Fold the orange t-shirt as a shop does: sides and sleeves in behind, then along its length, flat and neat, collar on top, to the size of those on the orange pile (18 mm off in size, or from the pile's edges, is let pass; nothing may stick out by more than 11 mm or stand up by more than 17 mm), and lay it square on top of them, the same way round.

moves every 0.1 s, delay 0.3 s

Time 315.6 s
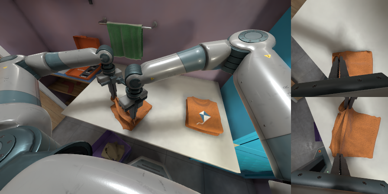C550 R482622315488599494572512568003e572535320 L448622351493599489572513568005e373558332 E518550

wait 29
R503496502 L504496501501500499500
R506493505500500499500 L507493504
R510490508 L511490507
R512489510501500499500 L513489510501500499500
R514488511 L514488511
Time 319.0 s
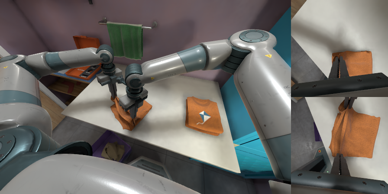C550 R482622315488599494572512568003e573535320 L449622351493599489572512568005e373558332 E518550

R516487512501500499500 L515487512502500499500
R517486513501500499500 L516486513
R518486515501500499500 L518485515
R519486517501500499500 L519485517502500500500
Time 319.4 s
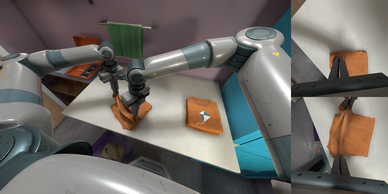C550 R485619319489599495572511568003e575533319 L452619354494599490572511568005e376557334 E518550

R521486519501500499500 L521485519e522492516
R523486520501500499500 L523485520503501500500
R524486521502500499500 L524486521
R526488522502500498500 L526488522503500499500
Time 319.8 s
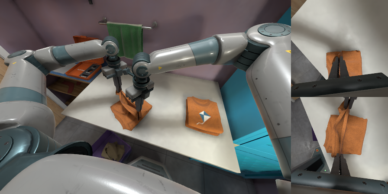C550 R491615323490599496572510568003e580530318 L457615359495600492572509569005e381556338 E518550

R527489524 L527489524503500499500
R529491526 L529491525
R530493526501500499500 L530492526503500500500
R531496527502500498500 L531495527503500500500
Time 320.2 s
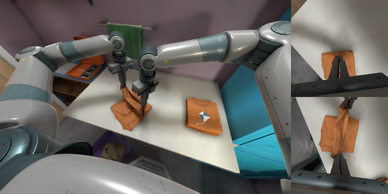C550 R498612330491600497572508569003e585529317 L464612366495600494573508568005e388555343 E518550

R531498527 L532497528504500500500
R531500528502500498500 L532499528504500500500
R532502528 L532501529504500500500e536497515
R533505529502500498500e514506495 L532504528504500500500
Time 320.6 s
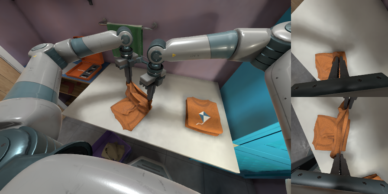C551 R507610339493600498572506569003e591529314 L473610374496600496573506569005e397554348 E518550

R533507528502500498500e512507496 L532506529504500499500
R531509528503500498500e510506497 L531508528504500499500
R530511527 L530511527504500499500
R529514526502500498500 L529514526503500499500
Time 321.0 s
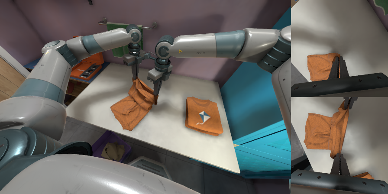C550 R515609347495600499572504569003e596530313 L482610383495600499573504569005e408553353 E518550

R529516526502500498500 L528516525503500499500
R528517524503501497500 L527517524503500498500
R526519523 L526518523503500498500
R524519521503500498500 L525519521503500498500
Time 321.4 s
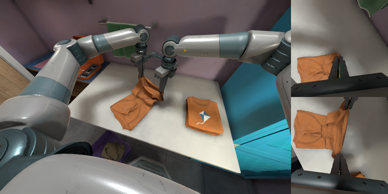C551 R526613357496600502572501569003e600531312 L492612393496600503573501569005e418553356 E518550

R523520520502500498500 L523520520503500498500
R521520518502500498500 L521521518503500498500
R520521517502500498500 L520520517503500498500
R518521515502500498500 L517519515503500498500
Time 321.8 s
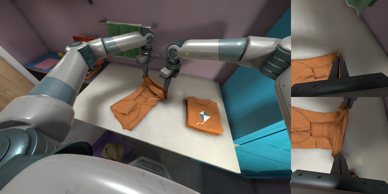C551 R534619365499600504573498568003e602535312 L501618400498600505572498569005e427556358 E518550

R517520514503500498500 L517519514502500498500
R515519512502500498500 L514519513502500498500
R513518511502500498500 L514518512502500498500
R511516510 L512516510502500498500
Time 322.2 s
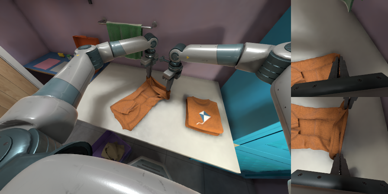C551 R540625370501600506573496569003e602539312 L507625406500600507572495569005e433560358 E518550

R510515509502500499500 L511515508
R509514508502500499500 L509513507
R508512506 L508511506502500499500
R506508504 L506507504
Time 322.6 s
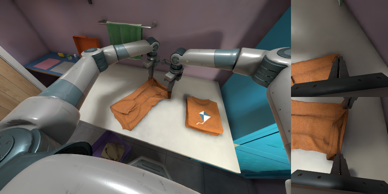C551 R544631374503600507572493569003e602543312 L511631411502600509572493569005e438563358 E518550

hold
hold
hold
L500499499
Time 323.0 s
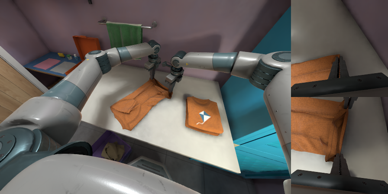C551 R547636377504600508572491568003e602546312 L514635413503599510572491569005e441565358 E518550

hold
hold
hold
L499499499
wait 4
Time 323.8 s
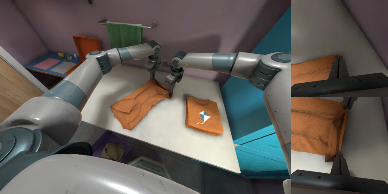C551 R547636377504600509572491568003e602546312 L514636413503599511572490569005e441566358 E518550

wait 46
R502499500500500500511 L502498501499500500509
R504499502500500500527 L504498502498501500525
R507499505 L506498504
R508498506 L507498505
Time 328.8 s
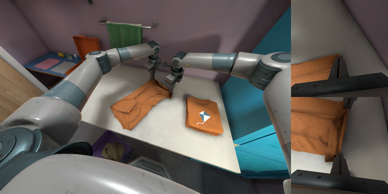C551 R547636377504600509572491568003e602546312 L514636413503599511572490569010e441566358 E518550

R507491505499500499500 L506493504
R504484502498500499500 L504487502500500501500
R502478500497500499500 L502481500
R500476498497500499497 L499479499500500501497
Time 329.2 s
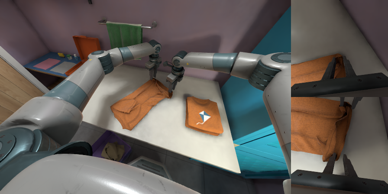C551 R549636379504600509572491568030e602547312 L515636415503600509573492568030e444565358 E518550

R499478494497500499500 L498481497499500501500e505489501
R495482489496500499500 L495484495e502489502
R490486480496500499500 L490488489498500501500
R485488473496500499500 L486489483498500501500
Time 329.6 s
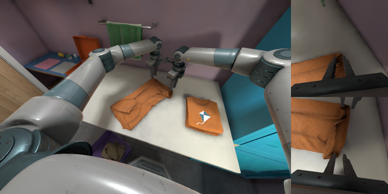C551 R550630379505600506572493569027e601544313 L516631415502600509573492568027e446563358 E518550

R481490468496500499500e497490500 L481491478497500501500
R479493465496500499497e497491500 L479493475497500501497
R478498464495500500500 L478497474497500501500
R477502465495500500500 L479501474497500501500
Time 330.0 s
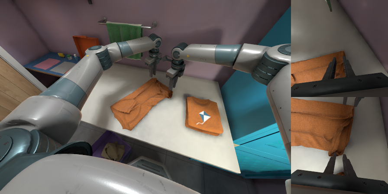C551 R547626374506600502572495569027e601541312 L513627412501600507573495568027e443560359 E518550

R478506466 L480505475496500501500
R479508469496500500500 L481508477
R483511473 L485510481497500501500
R486513478498501500497 L489512486498500501497
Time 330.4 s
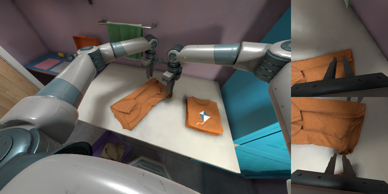C551 R540625363506600497572497569024e600538313 L507626405500600504573497568024e434560358 E518550

R491516484 L494515490
R495519489499500501497 L497517493
R498521493 L499518495
R499521495 L500517497
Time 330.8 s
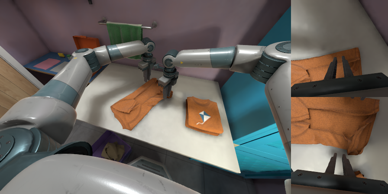C551 R534629355507600494572499569021e599539313 L502630399499600501573500568021e428563357 E518550

R499515497500500500500 L501513498
L501507498
hold
R501500499
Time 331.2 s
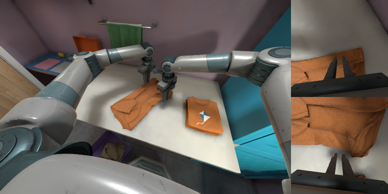C551 R533636353506600493572500569020e598543314 L501636398499600501573500568021e427566357 E518550

hold
hold
R504500502501500500500 L500494498
R508501506502500501500 L499489497501499500500
R511502509 L497483496
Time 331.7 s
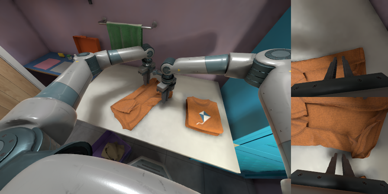C551 R533637353506600493572500569020e598545314 L501637398499600501573500568021e427567357 E518550

R512502511502501501500 L496480495501500500503
R511502513502500501500 L494478493
R511501515503500501500 L493479492
R511501516503500501500 L491481490e492489500
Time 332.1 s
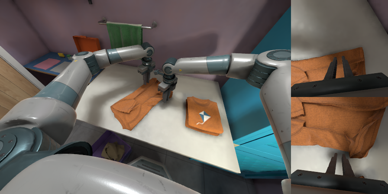C551 R535638355506600495572499569020e599545314 L501634397499600501572500569021e426566357 E518550

R510500517504500500500 L490484488500499500500
R509500519504500500500 L488485485500498501500
R507500521504500500500 L486487481499497500503
R506500523504500500500 L484488476499495500500
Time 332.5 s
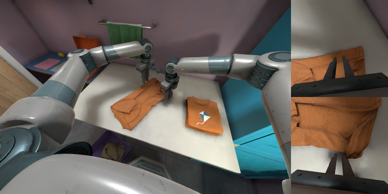C551 R539638360505600497573499569020e601546313 L499628395499600502573499568024e423563356 E518550

R505500525504500500500 L482489473498493500500
R504499527504500500500 L481490469498492501500
R503499528504500500500 L480491466498491501503
R504499528504500500500 L480492463498490501500
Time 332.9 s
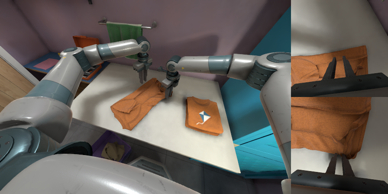C551 R541639367505600501573496569020e600547313 L494624390499600501570500571027e417561355 E518550

R505499528504500500500 L479494461498489501500
R507499527504500499500 L480495461498490501500
R508499527504500499500 L480497462498490501504e477498491
R509500527504500498500 L481498463498491502500
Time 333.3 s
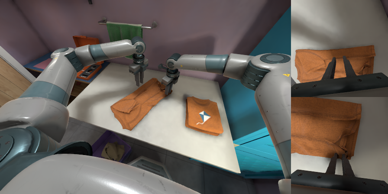C551 R542639376505600505573493568020e598548315 L488622379499600500563501578030e409560353 E518550

R510500528505500498500 L481499464499492502500
R511500527505500497500 L482499464499492502500
R512500526 L483500465499493501503
R511499524503499498500 L484500466499493501500
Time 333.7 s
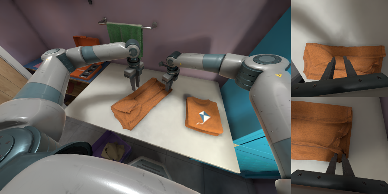C551 R544639385506599508573490568020e594550316 L481621368498600498554503584034e402560350 E518550

R512498521 L485501467499493501500
R512493519502500499500 L486501467499493502500
R512488517 L487502468498494502503
R509483513 L487502469498494502500
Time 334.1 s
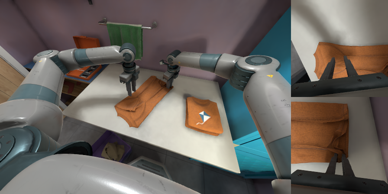C551 R548640393508599512572486568020e591551317 L476622357497600497547504588037e395560347 E518550

R507480508 L488503471499495501500
R503479503 L489503473499495501500
R501479499500500500500 L490503475499496501500
R499480496 L492503477499496501500
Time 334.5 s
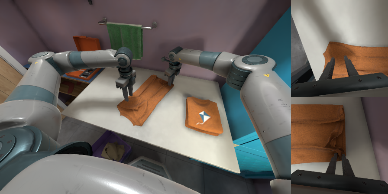C551 R551636399509599513572485568020e588551318 L472623348495600496541506591040e391561345 E518550

R499481494499500501500 L492503479499496501503
R497481493 L493504481
R496482492 L494503484500497501500
R496487493 L497502489
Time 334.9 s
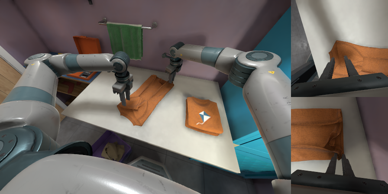C551 R551630399509599513572485568020e588548318 L468624340494600495536507593042e388562343 E518550

hold
hold
L501499498
hold
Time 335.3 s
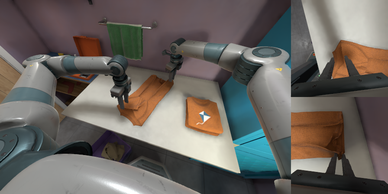C550 R550625397508599512572486568020e590545318 L467625336494600495533507594043e386563342 E518550

hold
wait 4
R501501498500500501512 L501499498
R502502498499499502515
R503504497
